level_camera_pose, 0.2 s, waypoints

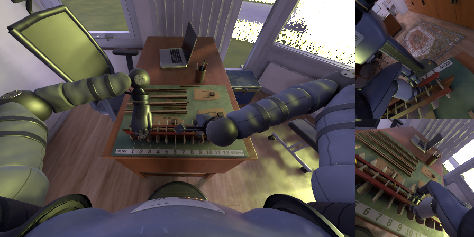R 88 453 246, -4 100 -1, 2 1 100, 5, tips 14 35 124, 23 55 125, 6 55 125, -10 43 56, -22 42 51. L -151 455 244, -1 100 1, 0 -1 100, 5, tips 16 -34 125, 24 -53 126, 6 -55 125, -10 -43 56, -22 -42 51. Base. Head 0 54. Camera 567, 0 82 58, 100 0 0
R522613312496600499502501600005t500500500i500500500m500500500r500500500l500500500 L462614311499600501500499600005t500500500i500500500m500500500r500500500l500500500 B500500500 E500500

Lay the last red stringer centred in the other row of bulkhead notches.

R522615311496600499501501600000t503514495i498492497m499493497l501499501 L463615311499600500499500600000t501483494i497512495m500504498l501501501
